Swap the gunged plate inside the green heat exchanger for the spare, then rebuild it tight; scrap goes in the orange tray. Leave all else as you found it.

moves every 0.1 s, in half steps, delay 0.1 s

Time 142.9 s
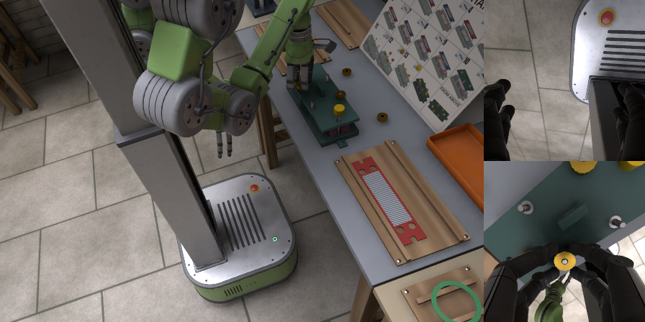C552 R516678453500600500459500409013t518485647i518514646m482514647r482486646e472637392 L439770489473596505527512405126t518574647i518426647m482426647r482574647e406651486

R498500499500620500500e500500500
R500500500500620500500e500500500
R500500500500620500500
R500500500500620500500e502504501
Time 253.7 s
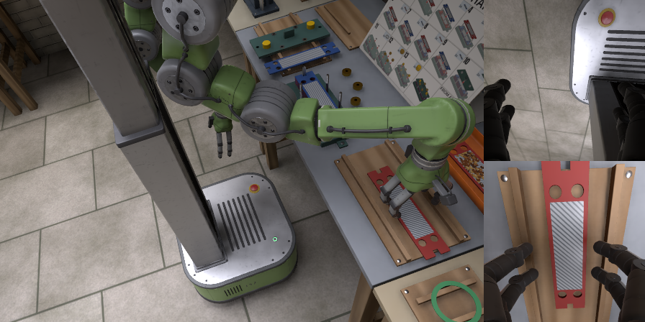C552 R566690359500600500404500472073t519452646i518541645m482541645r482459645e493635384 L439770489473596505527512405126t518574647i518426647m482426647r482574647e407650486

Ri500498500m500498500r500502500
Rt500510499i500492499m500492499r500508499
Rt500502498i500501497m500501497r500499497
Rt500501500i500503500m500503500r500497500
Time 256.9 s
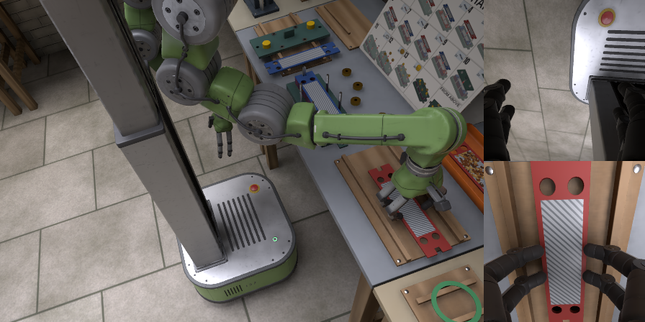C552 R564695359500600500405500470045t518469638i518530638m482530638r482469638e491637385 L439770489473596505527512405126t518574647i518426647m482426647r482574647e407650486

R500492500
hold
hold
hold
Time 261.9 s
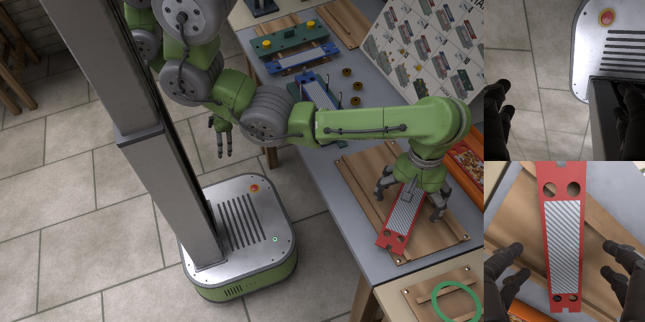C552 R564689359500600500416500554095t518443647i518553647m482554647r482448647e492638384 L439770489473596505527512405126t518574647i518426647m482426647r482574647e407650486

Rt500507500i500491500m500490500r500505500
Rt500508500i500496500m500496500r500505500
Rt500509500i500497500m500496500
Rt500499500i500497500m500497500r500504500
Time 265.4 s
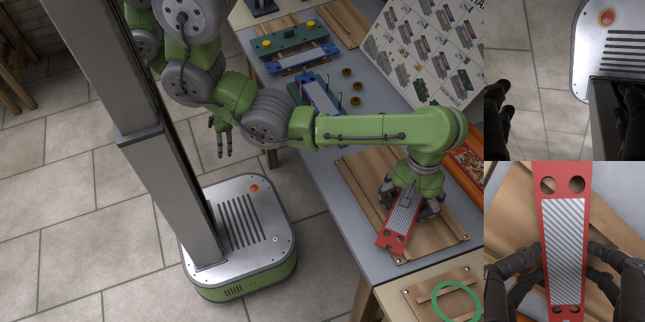C552 R564694359500600500416500554050t518467646i518533646m482533646r482467646e492640384 L439770489473596505527512405126t518574647i518426647m482426647r482574647e407650486

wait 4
R498482499
R500462500
R501436508
R500420523500496500500
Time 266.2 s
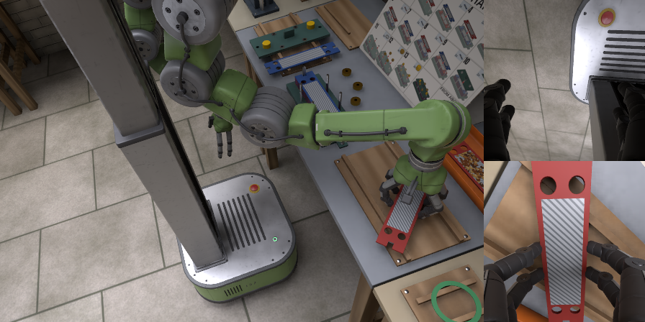C552 R564689359500600500416500554050t518467646i518533646m482533646r482467646e492639384 L439770489473596505527513405126t518574647i518426647m482426647r482574647e407650486

R502416550500488500500e499456512 Le498500499
R503428581500480500500
R502454612500474500500
R498478633502468501500
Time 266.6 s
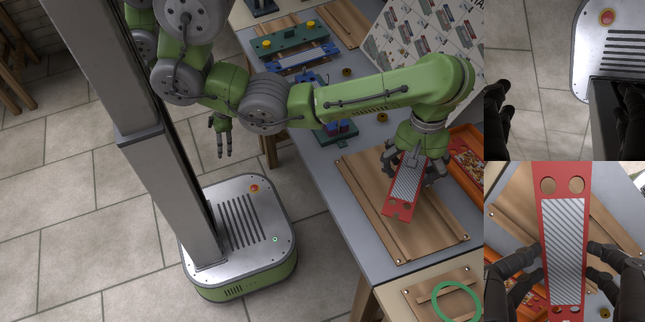C552 R565674371501600499411501545050t518467646i518533646m482533646r482467646e492632387 L439770489473596505527513405126t518574647i518426647m482426647r482574647e407650486

R491494639502466501500
R482498641502464501500
R467498634502464501500
R454500629502464501500
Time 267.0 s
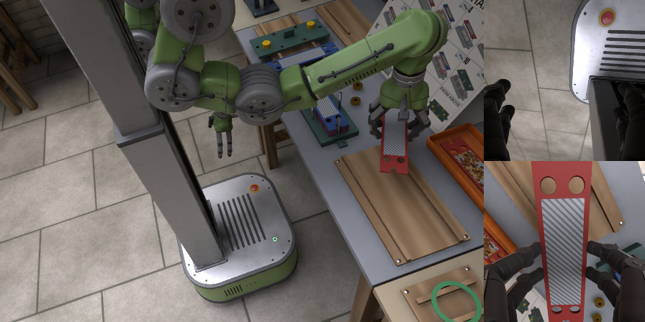C552 R563673400500600499402501522050t518467646i518533646m482533646r482467646e489631393 L439770489473596505527512405126t518574647i518426647m482426647r482574647e407650486

R439500622502464501500
R428500616503464500500
R414500611503464500500
R405500603502466501500
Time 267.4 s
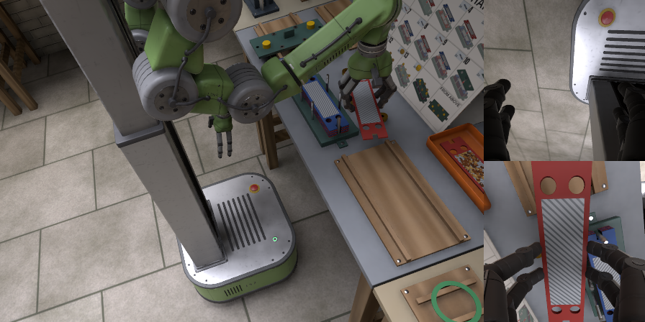C552 R550673425501600499400501496050t518467646i518533646m482533646r482467646e482632396 L439770489473596505527512405126t518574647i518426647m482426647r482574647e407650486

R405500593502468501500
R416502579503472502500
R437510555503480502500
R462516533502488501500
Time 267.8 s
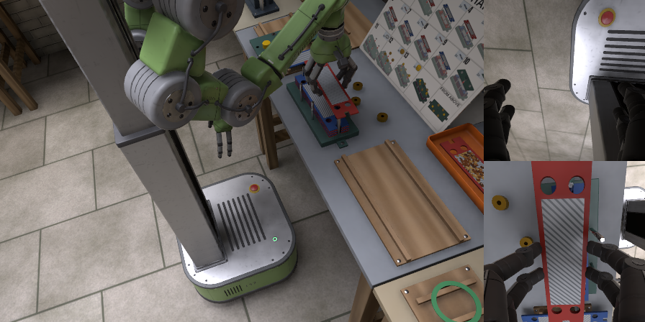C552 R531673443501600499403501475050t518467646i518533646m482533646r482467646e476633395 L439770489473596505527512405126t518574647i518426647m482426647r482574647e407650486

R481514515
hold
hold
R501498498502500501500
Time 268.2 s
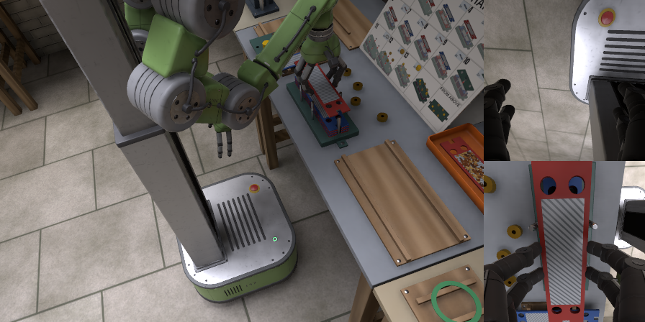C552 R528675446501600500404501472050t518467646i518533646m482533646r482467646e474634394 L439770489473596505527512405126t518574647i518426647m482426647r482574647e407650486

hold
R500498500
hold
R499506502
R499516502
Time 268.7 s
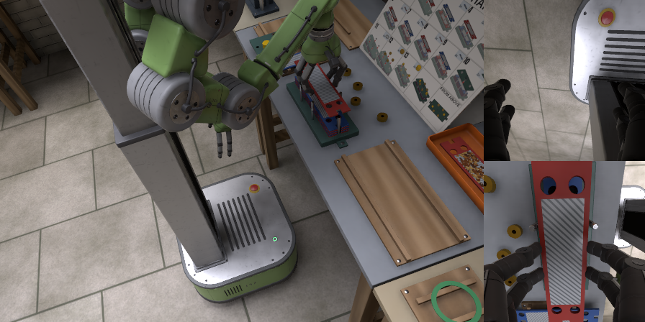C552 R528675446500600500404500472050t518467646i518533646m482533646r482467646e475634394 L439770489473596505527512405126t518574647i518426647m482426647r482574647e407650486

R498524499
R500528497
R500532500
R500534500
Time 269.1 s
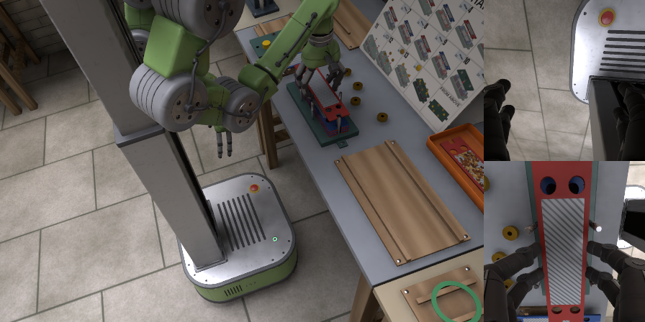C552 R528680446500600500404500472050t518467646i518533646m482533646r482467646e474637394 L439770489473596505527512405126t518574647i518426647m482426647r482574647e407650486

R498534499
R498530499t500513497i500481495m500481496r500519496
R498518499t500505499i500493499m500493499r500507499
Rt500499500i500501500m500501500r500499500
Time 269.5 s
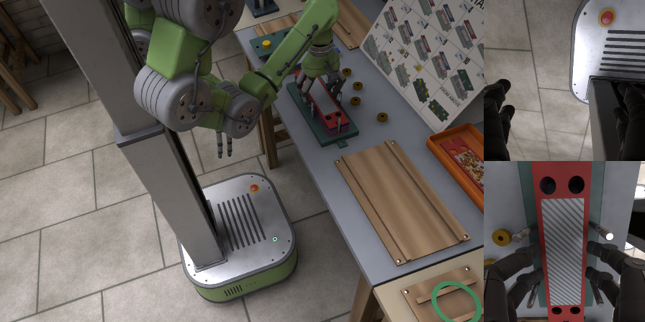C552 R528687446500600500404500472050t519467646i518533646m482533646r482467646e474641394 L439770489473596505527512405126t518574647i518426647m482426647r482574647e407650486

R500500500500500500500t500499500i500501500m500501500r500499500
Rt500498500i500502500m500501500r500499500
Rt500498500i500502500m500502500r500498500
Rt500496500i500504500m500504500r500496500
Rt500497500i500503500m500503500r500497500
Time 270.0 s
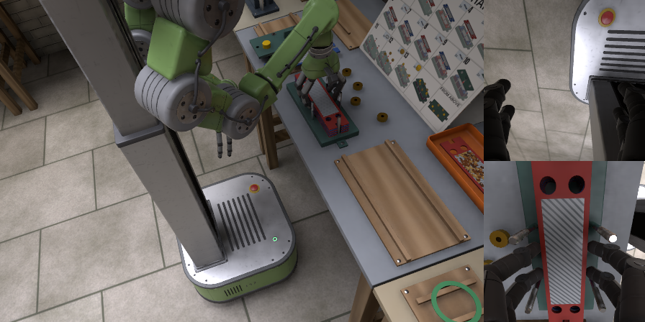C552 R528688446500600500404500472056t519464646i518536646m482536646r482464646e474641394 L439770489473596505527512405126t518574647i518426647m482426647r482574647e407650486

hold
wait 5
R500500497
hold
hold
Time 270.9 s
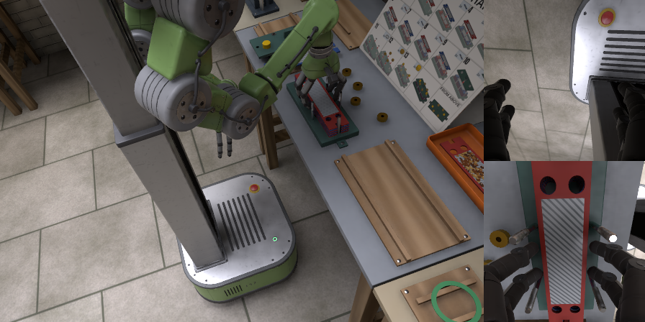C552 R528688446500600500404500472061t519461646i518539646m482538646r482462646e473641393 L439770489473596505527512405126t518574647i518426647m482426647r482574647e407650486

R500500500
hold
R500498500
R500484500
R500468500t500499500i500501500m500502500r500498500
R500446500
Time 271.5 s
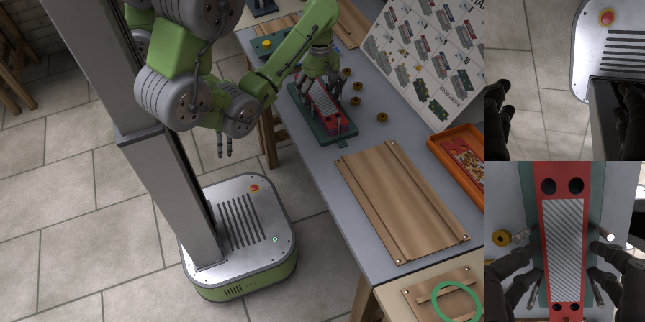C552 R528685446500600500404500472061t519461646i518539646m482538646r482462646e474640394 L439770489473596505527512405126t518574647i518426647m482426647r482574647e407650486

R499432502
R499442512500510500500i500501500
R496466528499522502500e513472515 Le499500502
R493488555499546502500e522480530
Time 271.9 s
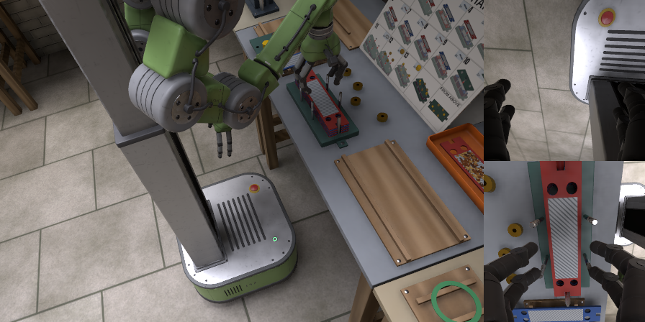C552 R528674448501600500403501476063t519460646i518539646m482540646r482460646e475635395 L439770489473596505527512405126t518574647i518426647m482426647r482574647e407650486

R489496583500568500500e531490544
R487498609501590498500e538498565
R486502623501602498500e540506582 Le496502499
R484508632503610500500
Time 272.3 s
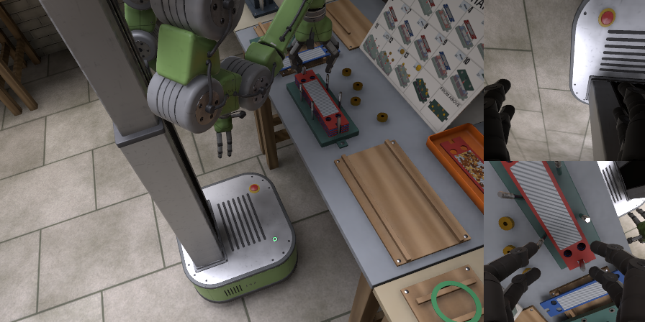C552 R525673469500600499407501538063t519460646i518540646m482540646r482460646e483632409 L439770489473596505527512405126t518574647i518426647m482426647r482574647e406651486

R484518632503610500500
R485538620503600500500
R488552604504586498500
R489548573504562498500
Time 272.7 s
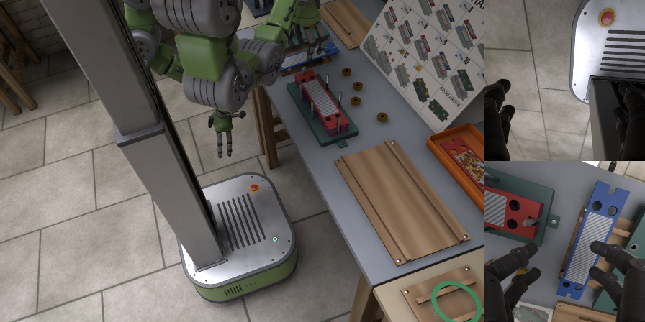C552 R522681495500600498455502589063t519460646i518540646m482540646r482460646e489637428 L439770490473596505527512405126t518574647i518426647m482426647r482574647e406651486

R493534542506538499500
R497518518506518499500
hold
hold
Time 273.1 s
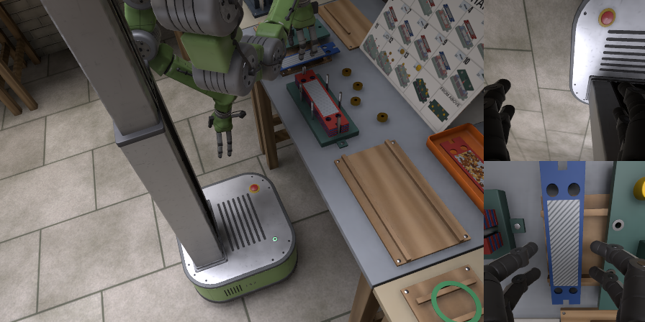C552 R521685501500600499472501596063t519460646i518540646m482540646r482460646e490639432 L439770490473596505527512405126t518574647i518426647m482426647r482574647e406651486

hold
hold
hold
R500506497
R498516499
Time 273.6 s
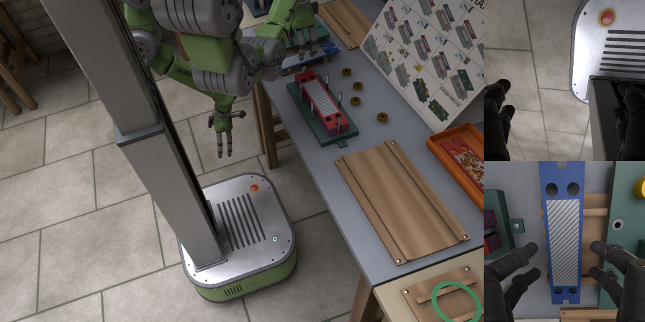C552 R521686501500600500471500596063t519460646i518540646m482540646r482460646e490639432 L439770490473596505527512405126t518574647i518426647m482426647r482574647e406651486

R498530499
R498538499
R500536497
R500524497
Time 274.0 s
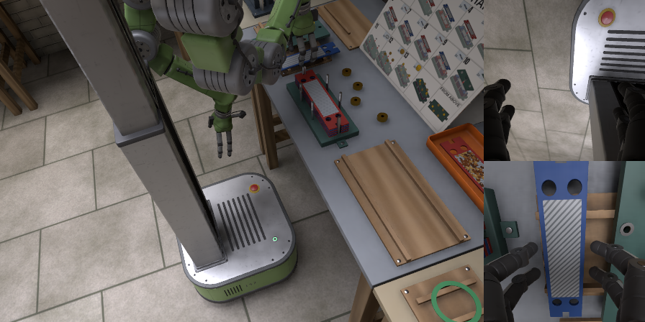C552 R521692501500600500471500596063t519460646i518540646m482540646r482460646e490641431 L439770490473596505527512405126t518574647i518426647m482426647r482574647e406651486

R500510497
hold
hold
Rt500503500i500497500m500497500r500503500
Rt500505500i500495500m500495500r500505500
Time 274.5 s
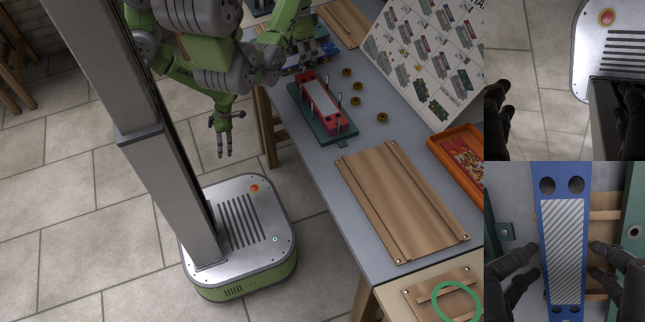C552 R521694501500600500471500596063t519461646i518539646m482540646r482460646e489642431 L439770490473596505527512405126t518574647i518426647m482426647r482574647e406651486

Rt500505500
Rt500505500i500495500m500495500r500505500
Rt500505500i500495500m500495500r500505500
Rt500499500i500500501m500495500
Rt500504499i500494499m500494499r500505499
Rt500511498i500484497m500485497r500515497
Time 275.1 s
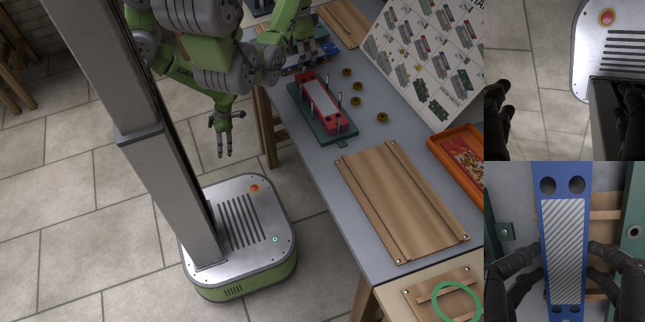C552 R521694501500600500471500596054t519465647i518535647m482535647r482466646e489642431 L439770490473596505527512405126t518574647i518426647m482426647r482574647e406651486

Rt500518496i500474493m500476494r500524494
Rt500518495i500474493m500474493r500525493
Rm500475493
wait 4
R500498497
hold
hold
hold
R500486497
R500470497
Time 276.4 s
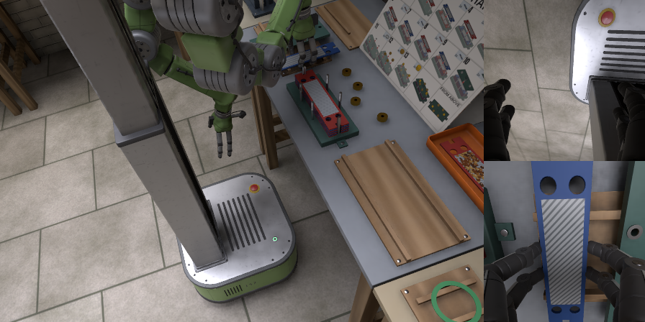C552 R521694501500600500471500596050t519467646i518533646m482533646r482467646e489642431 L439770490473596505527512405126t518574647i518426647m482426647r482574647e406651486

R499446494500496500500
R500428487500492500500
R502420468500476500500
R506426446499458502500
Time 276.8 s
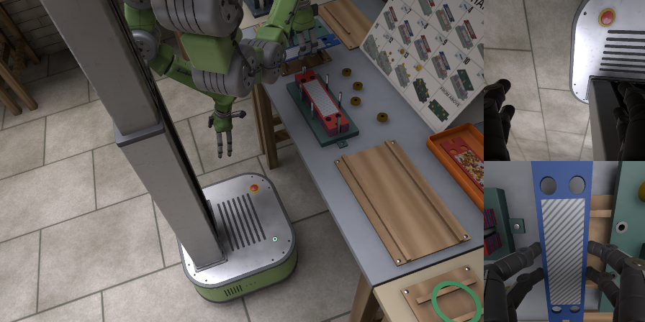C552 R521682499500600501467499594050t519467646i518533646m482533646r482467646e489638430 L439770490473596505527512405126t518574647i518426647m482426647r482574647e406651486

R510446419497436500500e488464443 Le500498500
R512470396497418500500e480464421 Le500496500
R512488383497406500500e471474410 Le503498500
R513496379497402500500
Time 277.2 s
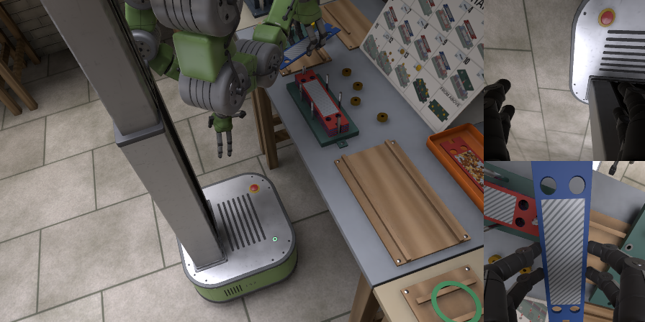C552 R523673485500600501432500574050t519467646i518533646m482533646r482467646e487634419 L439770490473596505527512405126t518574647i518426647m482426647r482574647e406651486

R516500378497400500500
R515500383497404500500
R512502396497414500500
R510504412496428499500e467492452
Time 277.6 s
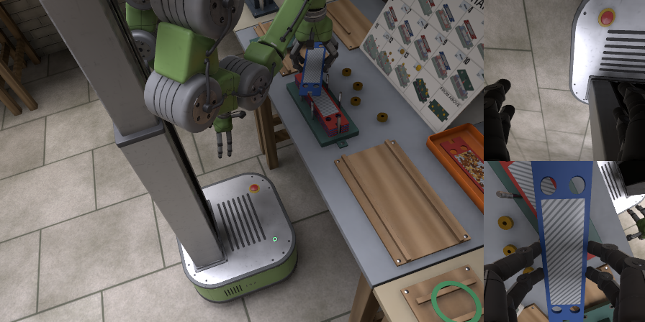C552 R526673460500600502401500513050t519467646i518533646m482533646r482467646e479630401 L439770489473596505527512405126t518574647i518426647m482426647r482574647e406651486

R508512438496448499500
R505516461497468500500
R502512481
R501504493498496499500
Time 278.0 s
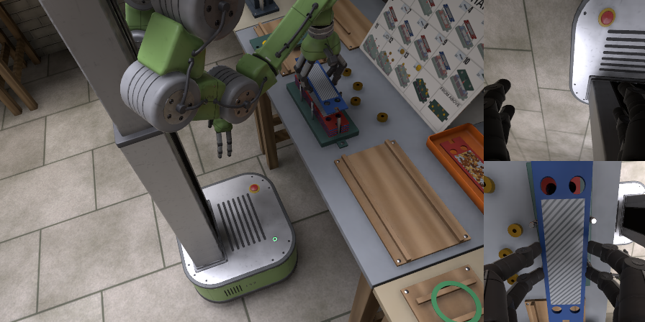C552 R528675446500600501404500474050t519467646i518533646m482533646r482467646e474630394 L439770489473596505527512405126t518574647i518426647m482426647r482574647e406651486

hold
hold
hold
hold
R500500500
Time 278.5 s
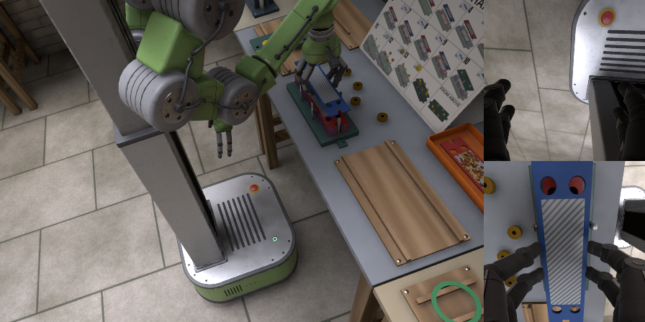C552 R528675446500600500404500472050t519467646i518533646m482533646r482467646e474630394 L439770489473596505527512405126t518574647i518426647m482426647r482574647e406651486

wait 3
R500506500500498500500
R499516502
R499522502
R498524499
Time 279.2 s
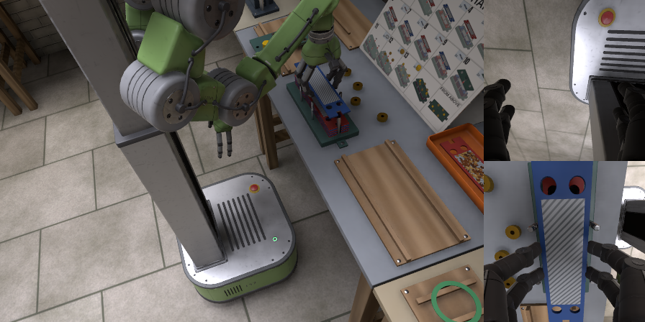C552 R528678446500600500404500471050t519467646i518533646m482533646r482467646e474631394 L439770489473596505527512405126t518574647i518426647m482426647r482574647e406651486

R500528497
R501532498
R500532500
R498526499t500513497i500480495m500481495r500518496
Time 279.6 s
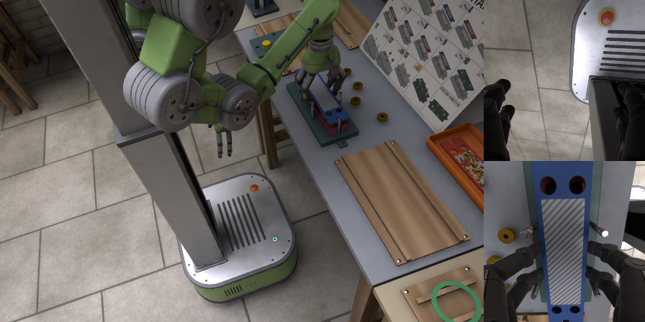C552 R528684446500600500404500471050t519467646i518533646m482533646r482467646e473634393 L439770489473596505527512405126t518574647i518426647m482426647r482574647e406651486

R498514499t500504499i500493499m500493499r500506499
R500504500t500499500i500501500m500501500r500499500
Rt500499500i500501500m500501500r500499500
Rt500499500i500502500m500502500r500499500
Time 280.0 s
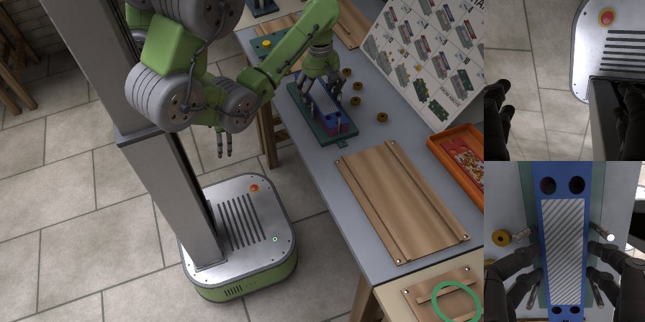C552 R528687446500600500404500471053t519466646i518535647m482535646r482465646e473635393 L439770489473596505527512405126t518574647i518426647m482426647r482574647e406651486

Rt500498500i500502500m500502500r500498500
Rt500496500i500503500m500503500r500496500
Rt500497500r500497500
Ri500502500
hold
Rm500501500
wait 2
R498484499
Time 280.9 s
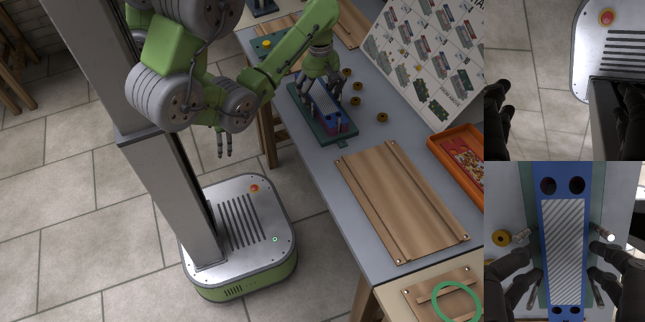C552 R528687446500600500404500471061t519462646i518538647m482539646r482462646e473635393 L439770489473596505527512405126t518574647i518426647m482426647r482574647e406651486

R500466500t500497500i500503500m500503500r500497500
R500446500t500491500i500508500m500508500r500491500
R500436500t500486500i500513500m500513500r500486500
R497448513500508500500t500484500i500517500m500517500r500483500
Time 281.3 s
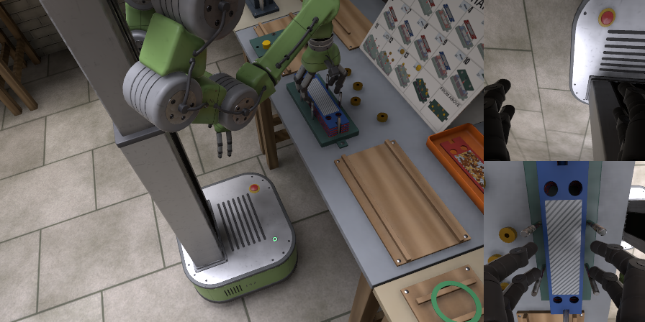C552 R528680446501600500404500471067t519458646i518541647m482541646r482459646e473633393 L439770489473596505527512405126t518574647i518426647m482426647r482574647e406651486

R494470531499518502500t500483500i500518500m500518500r500482500
R489490560499532502500t500487500i500514500m500514500r500486500
R486496587502546501500
R482500612503560500500
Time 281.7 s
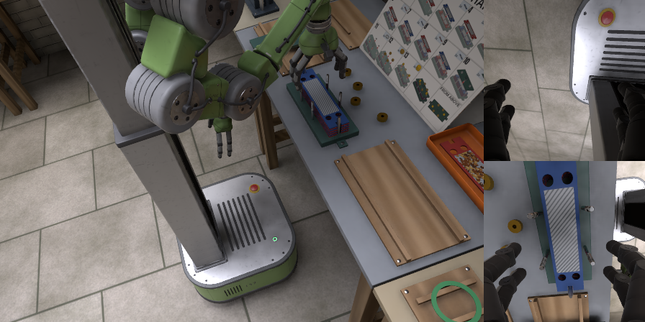C552 R526673452500600499401500484108t519438647i518562647m482562647r482438646e477630397 L439770489473596505527512405126t518574647i518426647m482426647r482574647e406651486

R477500624501570498500
R475500630500572500500
R476498633503572500500
R476498633503572500500
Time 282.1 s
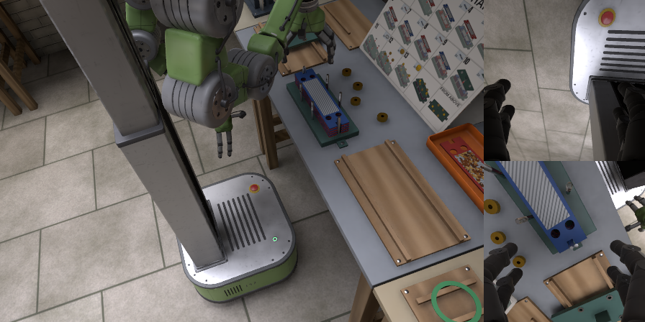C552 R522673477500600498405501530113t519435646i518564647m482565647r482435646e485632414 L439770490473596505527512405126t518574647i518426647m482426647r482574647e406651486

R475500630503572500500
R477502628506572499500e516486601 Le500498500
R476508626506572499500
R478524614504566498500
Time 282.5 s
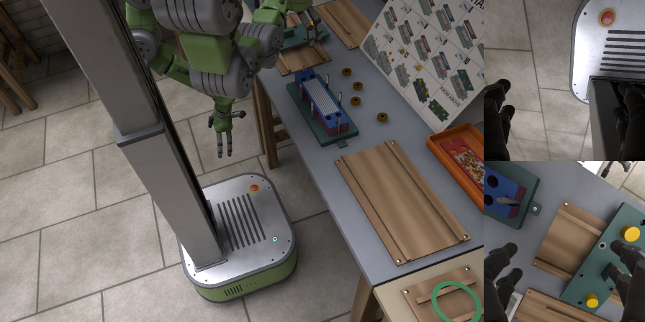C552 R517673505500600498432501574114t519435646i518564647m482565647r482435646e490631437 L439770490473596505527512405126t518574647i518426647m482426647r482574647e406651487

R481540599504556498500
R486542570506538499500
R491532544506524499500
R497516518506512499500
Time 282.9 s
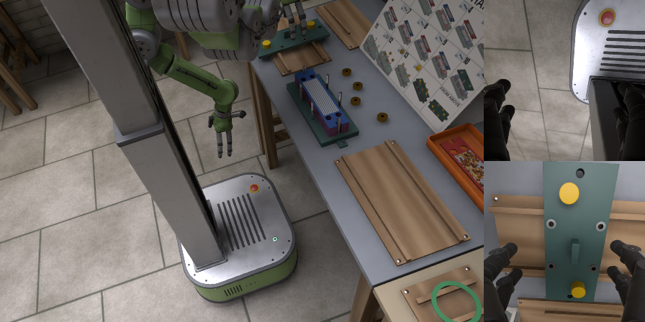C552 R513680526500600498466502594114t519435646i518565647m482565647r482435646e491625453 L439770490473596505527512405126t518574647i518426647m482426647r482574647e406651487

hold
R500502497
hold
R500500497
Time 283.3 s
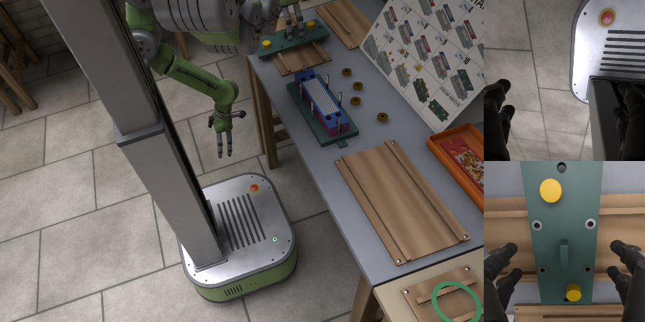C552 R513683528500600500472500596114t519435646i518565647m482565647r482435646e491625455 L439770490473596505527512405126t518574647i518426647m482426647r482574647e406651487

R500500497
R501508498
R501520498
R501538498
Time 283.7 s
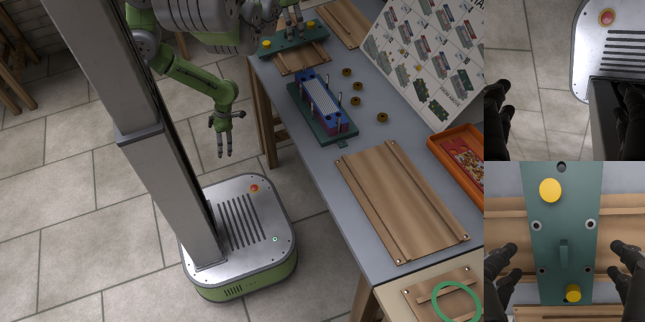C552 R513684528500600500471500596114t519435646i518565647m482565647r482435646e491625455 L439770490473596505527512405126t518574647i518426647m482426647r482574647e406651486

R498550499
R500544497
R500528497
R500514497
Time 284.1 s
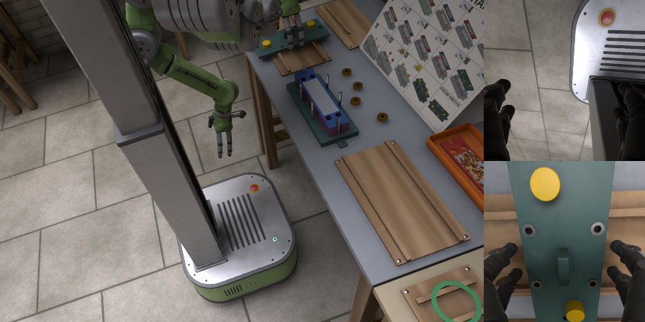C552 R513692528500600499472501596114t519435646i518565647m482565647r482435646e491626455 L439770490473596505527512405126t518574647i518426647m482426647r482574647e406651487

hold
hold
Rt500505500i500498500m500497500r500503500
Rt500508500i500496500m500495500r500506500
Rt500506500
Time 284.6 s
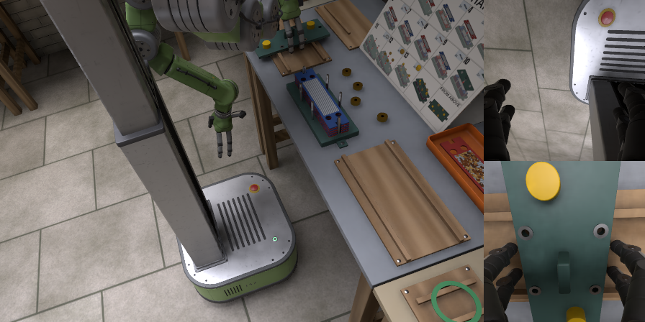C552 R513694528500600500472500596112t519436646i518564647m482564647r482436646e491627455 L439770490473596505527512405126t518574647i518426647m482426647r482574647e406651487

Ri500496500m500495500r500506500
Rt500496500i500496500m500495500r500506500
Ri500496500m500495500r500501500
Ri500501500m500501500
Rt500519502i500474501m500473501r500528501
Rt500540498i500447492m500446492r500555491
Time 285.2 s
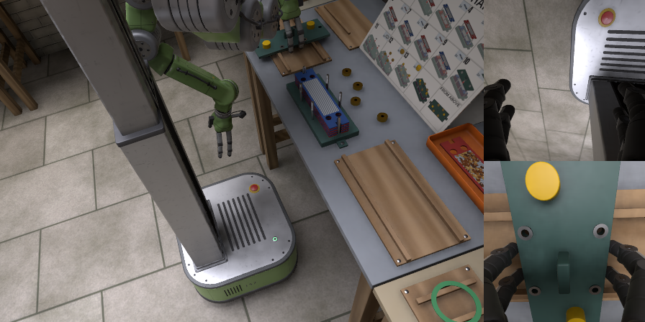C552 R513694528500600500472500596105t519437646i518559647m482559646r482441646e491627455 L439770490473596505527512405126t518574647i518426647m482426647r482574647e406651486

Rt500552491i500429478m500429478r500573477
Rm500429477
Rt500549491
hold
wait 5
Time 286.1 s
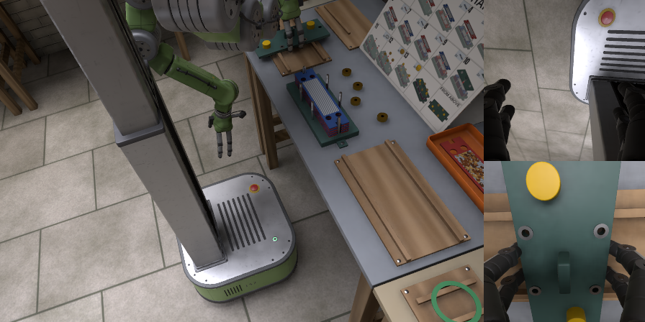C552 R513694528500600500472500596097t519444647i518556647m482556647r482444647e491627454 L439770490473596505527512405126t518574647i518426647m482426647r482574647e406651486

hold
R498484499
R498470499
R500452500
R500442497
R500436490500496500500
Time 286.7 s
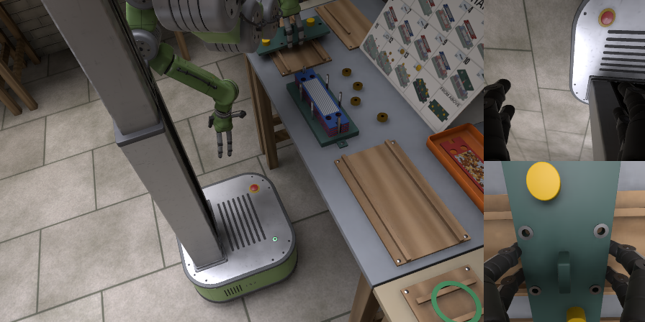C552 R513690528500600500471500596097t519444647i518556647m482556647r482444647e491626454 L439770490473596505527512405126t518574647i518426647m482426647r482574647e406651487

R501438483500490500500
R504442472500484500500
R506448459500480500500
R509460446500472500500
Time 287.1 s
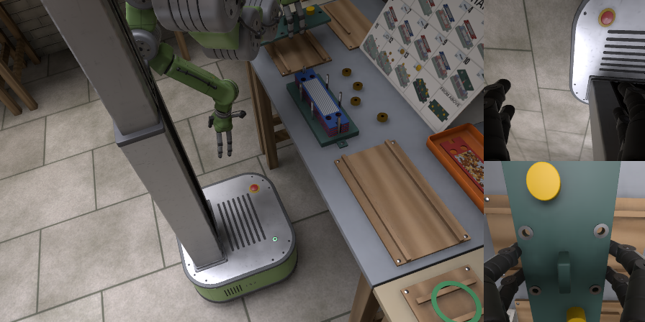C552 R514677524500600501463499593097t519444647i518556647m482556647r482444647e490627450 L439770490473596505527512405126t518574647i518426647m482426647r482574647e406651487

R509474436498466499500
R510488432497464500500
R511492430497464500500
R511496430497464500500
